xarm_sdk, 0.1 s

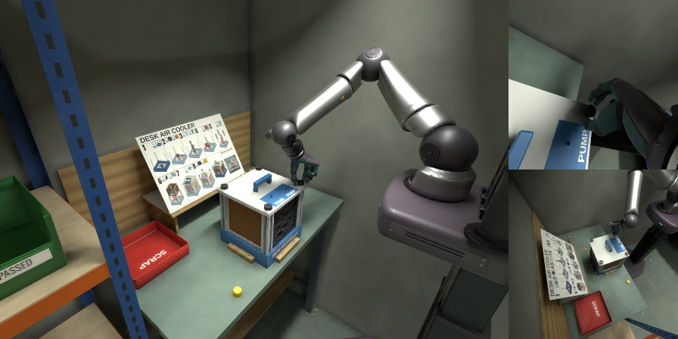R 450 -16 255, 1 0 -100, -24 -97 0, 35, tips 15 22 124, 24 72 125, 6 72 125, -10 40 66, -22 39 59. Base. Camera 47 757 735, 56 -70 -46, -78 -63 1
arm.set_servo_cartesian([450.1, -16.2, 255.3, -179.8, -0.3, -14.2])
arm.set_gripper_position(310)
arm.move_thumb(15.0, 21.6, 124.0)
arm.move_index(24.0, 71.5, 125.0)
arm.move_middle(5.8, 71.8, 125.2)
arm.move_ring(-10.1, 39.9, 65.9)
arm.move_little(-21.7, 38.6, 59.3)
base.move(0.0, 0.0, 0.0)

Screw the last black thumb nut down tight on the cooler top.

arm.set_servo_cartesian([449.9, -15.2, 256.0, -180.2, -0.1, 24.8])
arm.set_gripper_position(308)
arm.move_thumb(15.1, 21.5, 124.0)
arm.move_index(24.0, 70.8, 125.1)
arm.move_ring(-10.2, 39.8, 65.2)
arm.move_little(-21.2, 38.4, 59.3)
